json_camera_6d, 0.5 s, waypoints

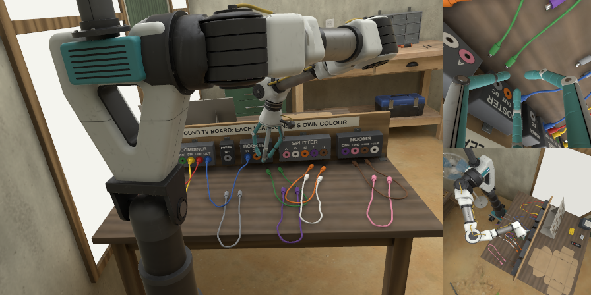R 161 33 1224, -7 83 55, -95 12 -30, 32, tips 0 -22 200, 20 11 200, -20 11 200. Base. Camera 616, -11 -91 -40
{"arm": {"position": [0.161, 0.033, 1.224], "rotation": [0.316, 0.540, -0.780, -0.946, 0.115, -0.304], "gripper": 0.032, "thumb": [0.000, -0.022, 0.200], "index": [0.020, 0.011, 0.200], "middle": [-0.020, 0.011, 0.200]}, "base": [0.000, 0.000, 0.000]}

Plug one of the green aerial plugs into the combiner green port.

{"arm": {"position": [0.181, 0.091, 1.252], "rotation": [0.295, 0.547, -0.784, -0.952, 0.101, -0.288], "gripper": 0.032, "thumb": [0.000, -0.021, 0.200], "index": [0.018, 0.010, 0.200], "middle": [-0.018, 0.010, 0.200]}, "base": [0.000, 0.000, 0.000]}
